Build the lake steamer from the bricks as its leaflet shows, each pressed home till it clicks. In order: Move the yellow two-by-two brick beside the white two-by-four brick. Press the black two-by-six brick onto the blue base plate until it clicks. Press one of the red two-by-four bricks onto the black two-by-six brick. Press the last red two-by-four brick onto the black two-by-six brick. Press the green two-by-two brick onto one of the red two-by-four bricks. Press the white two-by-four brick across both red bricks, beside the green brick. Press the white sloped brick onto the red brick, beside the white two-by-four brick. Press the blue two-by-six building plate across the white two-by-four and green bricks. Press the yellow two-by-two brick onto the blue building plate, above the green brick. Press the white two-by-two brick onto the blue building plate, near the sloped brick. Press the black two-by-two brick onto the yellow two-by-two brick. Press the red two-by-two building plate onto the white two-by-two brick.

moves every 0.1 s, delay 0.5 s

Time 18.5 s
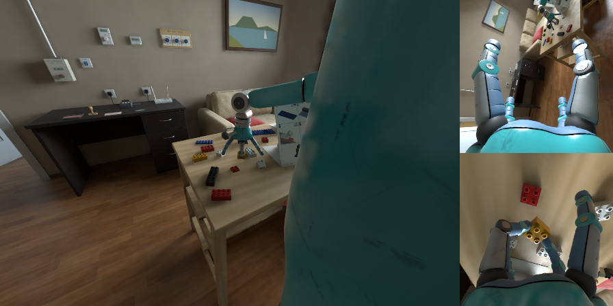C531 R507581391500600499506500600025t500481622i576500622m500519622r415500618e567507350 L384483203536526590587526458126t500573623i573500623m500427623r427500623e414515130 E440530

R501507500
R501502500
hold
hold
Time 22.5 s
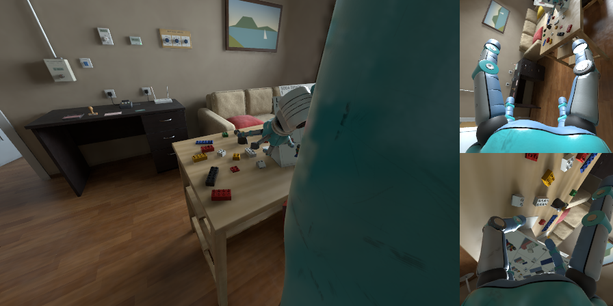C531 R530556369489568573516429569048t500469623i596500609m500531623r410500614e600489336 L384483203536526590587526458126t500573623i573500623m500427623r427500623e414515131 E440530

hold
hold
B503500502
B511500509
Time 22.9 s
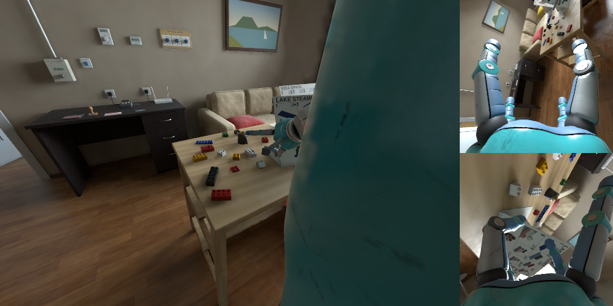C531 R534552364488557581518421559048t500469623i596500609m500531623r410500614e606490330 L384483203536526590587526458126t500573623i573500623m500427623r427500623e414515131 E440530

B523500520
R496500502 B535501532
L496501501 B546501542
B555501549
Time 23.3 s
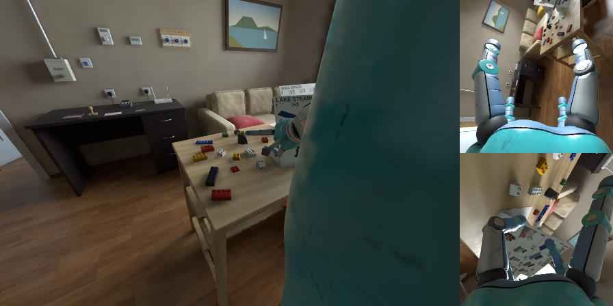C531 R534552364488557581518421559048t500469623i596500609m500531623r410500614e606490330 L384483203536526590587526458126t500573623i573500623m500427623r427500623e414515131 E440530

R500499500 B559502554
B561503556
B560504554
B555504548
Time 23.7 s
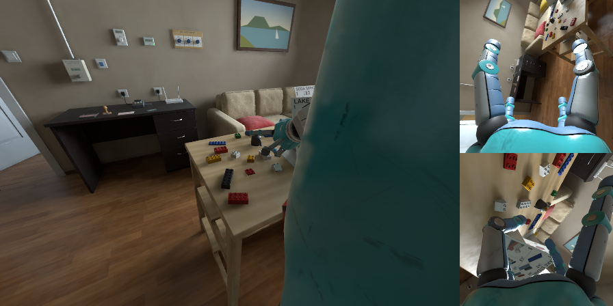C531 R534552364488557581518421559048t500469623i596500609m500531623r410500614e609490328 L385483203536526590587526458126t500573623i573500623m500427623r427500623e415515131 E440530

B548505537
B539506522
B527507508
R502499499 L501498500 B513508493
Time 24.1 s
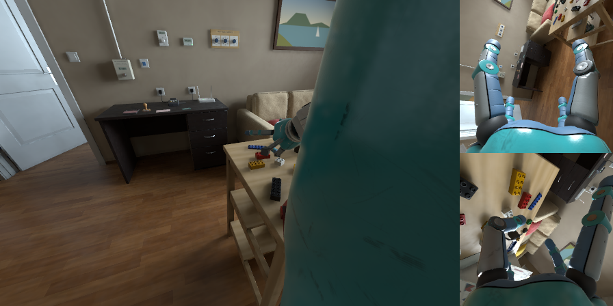C531 R534552364488557581518421559048t500469623i596500609m500531623r410500614e611491327 L385483203536526590587526458126t500573623i573500623m500427623r427500623e415515131 E440530

B508508484
R505498497 B516507486
B529507483
R494500503500500499500 B540505469
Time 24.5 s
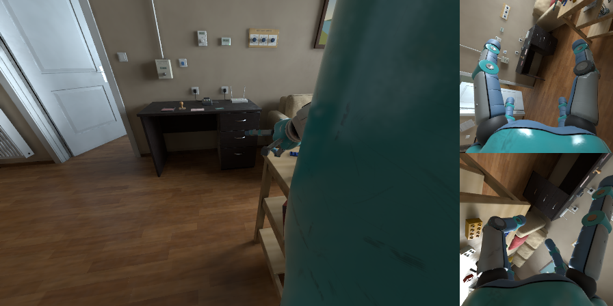C531 R534552364488558581517421559048t500469623i596500609m500531623r410500614e608491328 L385483203536526590587526458126t500573623i573500623m500427623r427500623e415515130 E440530

B549503460
L502498501 B556501453
R503499499 B559499454
B559498457
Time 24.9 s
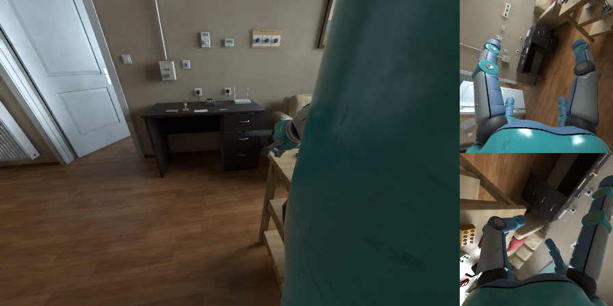C531 R534552364488557581518421558048t500469623i596500609m500531623r410500614e606491330 L385482203535526590587527458126t500573623i573500623m500427623r427500623e414515131 E440530

R499499501 B554498461
B547497466
B537496475
B523495485
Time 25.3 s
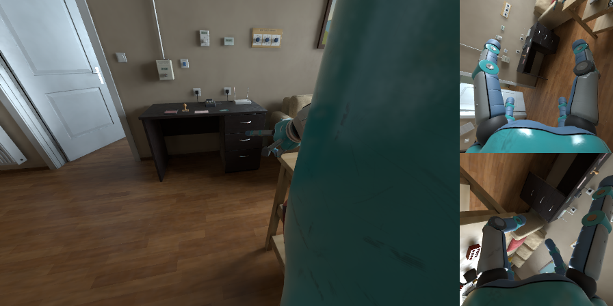C531 R534552364488557581518421558048t500469623i596500609m500531623r410500614e605490331 L384482204536526590587527458126t500573623i573500623m500427623r427500623e414515131 E440530

R501498499 L503498497 B511494494
B507494496
B512493490
B519493482
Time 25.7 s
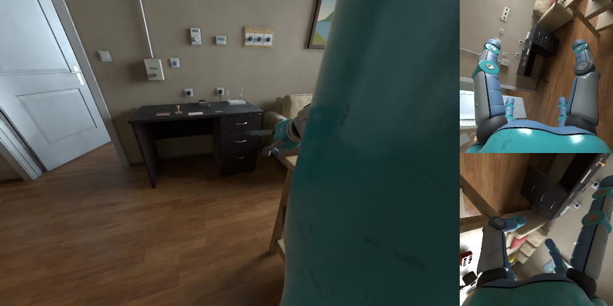C531 R535552364488557581517421559048t500469623i596500609m500531623r410500614e607490330 L384483204536526590587526458126t500573623i573500623m500427623r427500623e417515129 E440530

B527494480
B534495475
R501499499 L500499500 B541494468
B547494463
